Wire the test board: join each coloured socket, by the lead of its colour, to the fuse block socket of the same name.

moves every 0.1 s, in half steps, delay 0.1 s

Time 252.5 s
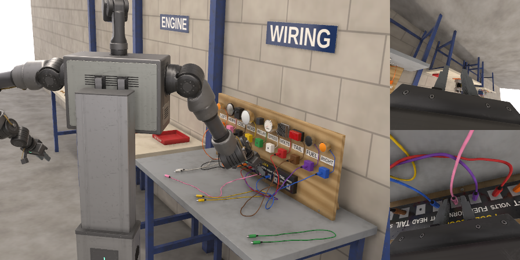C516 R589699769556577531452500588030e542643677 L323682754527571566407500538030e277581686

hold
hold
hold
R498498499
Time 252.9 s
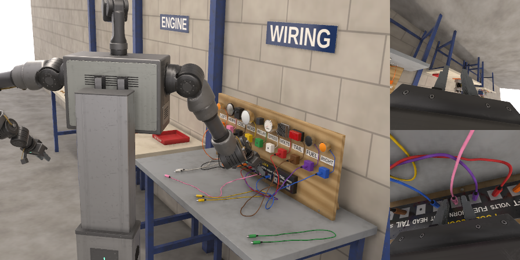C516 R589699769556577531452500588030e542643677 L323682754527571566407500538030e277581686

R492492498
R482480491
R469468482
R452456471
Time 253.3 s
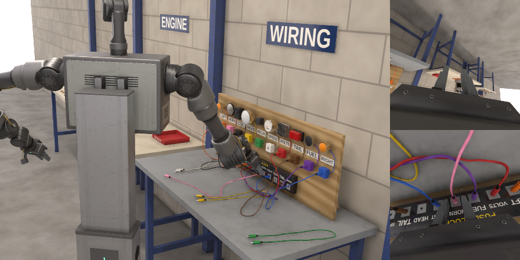C516 R587697768556577531452500588030e542644676 L323682754527571566407500538030e277581686

R435448464
R422442458500498500500
R416444454
R424454452500494500500
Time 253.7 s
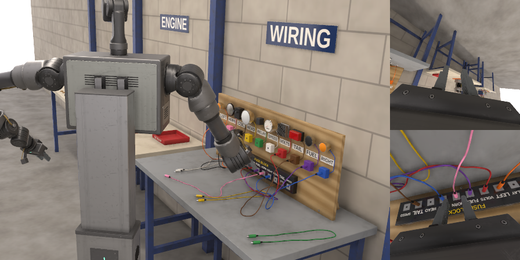C516 R575687761556577531451500587030e546643668 L323682754527570566407500538030e277581686

R435464452500488500500
R456476453498478499500
R471486455499470497500
R484494460501464498500
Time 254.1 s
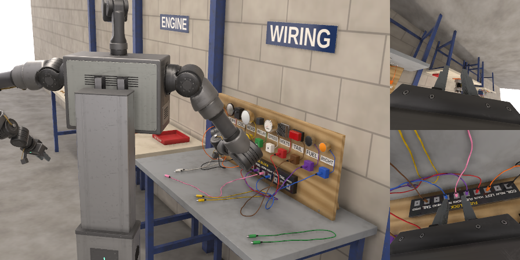C516 R562680752553577536444500583030e556638660 L323682754527570566407500538030e277581686

R490498462503460499500e418554388
R493500461504460498500e376568391
R498500461504460498500e369558415
R499504460502462497500e386542441
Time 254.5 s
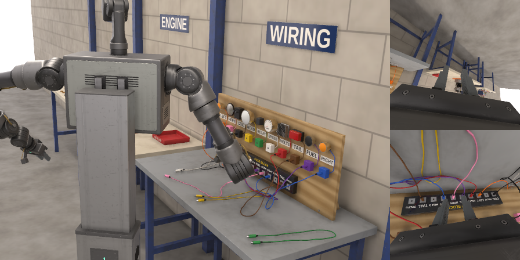C516 R559679744543576549425500566030e543646641 L323682754527570566407500538030e277581686

R501504459502460497500e442514453
R498506457502458497500
R496506456503458499500
R493506456502458501500
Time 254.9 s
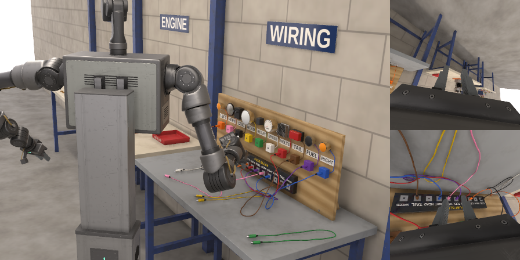C516 R559679737530574561410501544030e529651630 L323682754527570566407500538030e277581686

R492506458502458501500
R493504461503458499500
R493504461503458499500
R495504462503460499500
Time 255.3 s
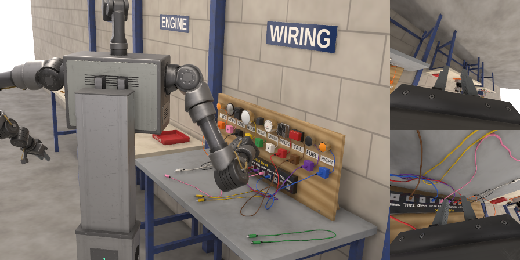C516 R558681728512573568401500517030e538643619 L323682754527570566407500538030e277581686

R495504465502464501500
R497504470502470501500
R498502480502478501500
R500502488502488501500
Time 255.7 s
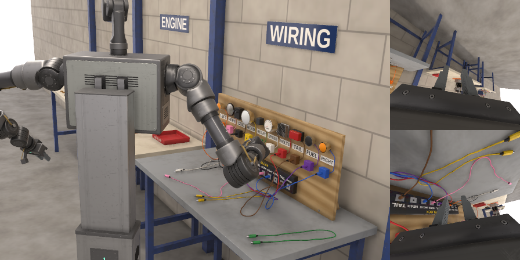C516 R556681721495571570400500492030e546636612 L323682754527570566407500538030e277581686

hold
R498500499500498500500
hold
hold
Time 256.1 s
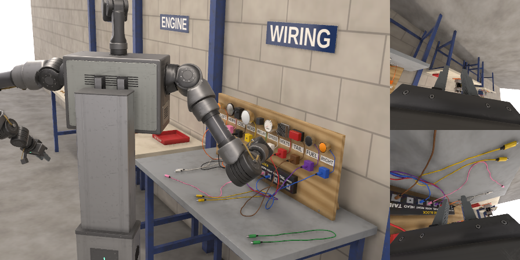C516 R556681720490571570401500486030e547634611 L323682754527570566407500538030e277581686

hold
B508500500
B522500500
B537500500
B544500500
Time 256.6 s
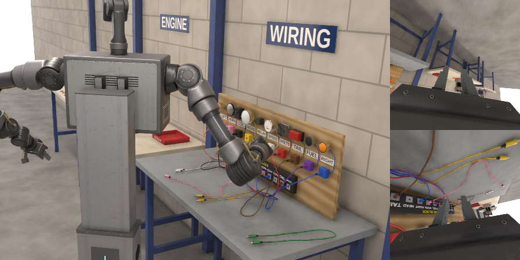C516 R557681722490571570401500486030e548634615 L323681756527570566407500538030e277581690

B541500500
R501502503 B529500501
hold
hold
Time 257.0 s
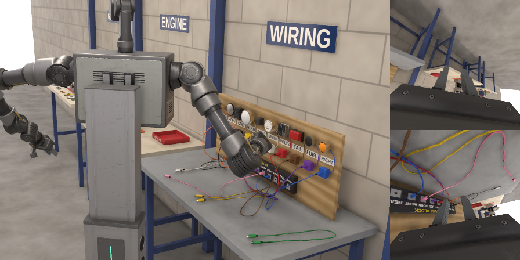C516 R559682742490572569401500486030e550634631 L326683776527571565407500538030e279581706

hold
hold
hold
hold
